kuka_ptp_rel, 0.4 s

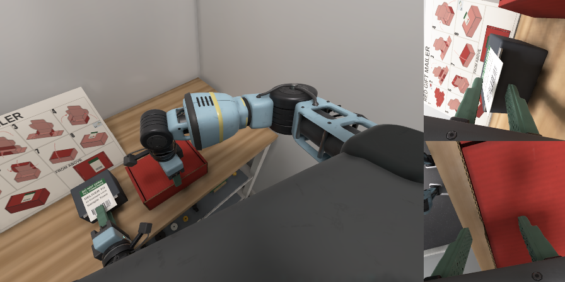R joints 90 18 -89 96 72 -87 -23, 440 -31 105, 0 1 -100, 98 20 0, 62. L joints 43 37 -85 116 -52 -93 10, 418 184 76, 96 23 -17, -17 -5 -98, 32. Torso joints 463. Base. Head -25 52. Camera 145 -32 614, 56 -26 -79, -42 -91 0

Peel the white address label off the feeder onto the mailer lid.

L: PTP_REL {A1 0.12, A2 0.01, A3 0.15, A4 -0.35, A5 0.16, A6 0.32, A7 0.17}
L: GRIP(27.5)
